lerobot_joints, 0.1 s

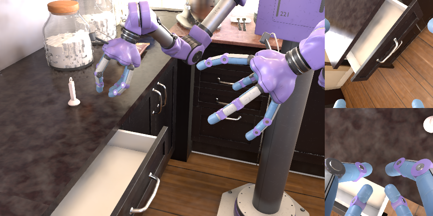R joints 33 21 95 53 -130 -131, 700 -457 1029, 40 -25 -88, -90 7 -43, 38, tips 0 -29 179, 29 0 179, 0 28 179, -29 0 179. L joints 51 -8 75 89 -130 78, 731 -5 1137, 17 -73 -67, -98 -16 -7, 195, tips 0 110 179, 110 0 179, 0 -110 179, -110 0 179. Camera 1448 279 1555, -71 -48 -51, -56 83 0
{"right_j1.pos": 33.5, "right_j2.pos": 20.6, "right_j3.pos": 94.8, "right_j4.pos": 53.1, "right_j5.pos": -130.1, "right_j6.pos": -130.5, "right_grip.pos": 19, "right_thumb_x.pos": 0.0, "right_thumb_y.pos": -29.0, "right_thumb_z.pos": 179.3, "right_index_x.pos": 28.6, "right_index_y.pos": -0.1, "right_index_z.pos": 179.1, "right_middle_x.pos": -0.3, "right_middle_y.pos": 28.3, "right_middle_z.pos": 179.1, "right_ring_x.pos": -28.8, "right_ring_y.pos": -0.1, "right_ring_z.pos": 178.8, "left_j1.pos": 50.5, "left_j2.pos": -7.9, "left_j3.pos": 75.4, "left_j4.pos": 88.6, "left_j5.pos": -130.1, "left_j6.pos": 78.1, "left_grip.pos": 100, "left_thumb_x.pos": 0.0, "left_thumb_y.pos": 109.8, "left_thumb_z.pos": 178.8, "left_index_x.pos": 109.9, "left_index_y.pos": 0.0, "left_index_z.pos": 178.8, "left_middle_x.pos": 0.0, "left_middle_y.pos": -109.9, "left_middle_z.pos": 178.8, "left_ring_x.pos": -109.9, "left_ring_y.pos": 0.0, "left_ring_z.pos": 178.8}

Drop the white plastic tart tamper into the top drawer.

{"right_j1.pos": 33.4, "right_j2.pos": 27.3, "right_j3.pos": 95.1, "right_j4.pos": 57.3, "right_j5.pos": -130.4, "right_j6.pos": -133.6, "right_grip.pos": 19, "right_thumb_x.pos": 0.0, "right_thumb_y.pos": -29.0, "right_thumb_z.pos": 179.3, "right_index_x.pos": 29.2, "right_index_y.pos": 0.0, "right_index_z.pos": 178.9, "right_middle_x.pos": -0.3, "right_middle_y.pos": 28.6, "right_middle_z.pos": 179.3, "right_ring_x.pos": -28.4, "right_ring_y.pos": -0.1, "right_ring_z.pos": 179.2, "left_j1.pos": 50.6, "left_j2.pos": -7.9, "left_j3.pos": 75.3, "left_j4.pos": 88.6, "left_j5.pos": -130.2, "left_j6.pos": 78.2, "left_grip.pos": 100, "left_thumb_x.pos": 0.0, "left_thumb_y.pos": 109.8, "left_thumb_z.pos": 178.8, "left_index_x.pos": 109.9, "left_index_y.pos": 0.0, "left_index_z.pos": 178.8, "left_middle_x.pos": 0.0, "left_middle_y.pos": -109.9, "left_middle_z.pos": 178.8, "left_ring_x.pos": -109.9, "left_ring_y.pos": 0.0, "left_ring_z.pos": 178.8}
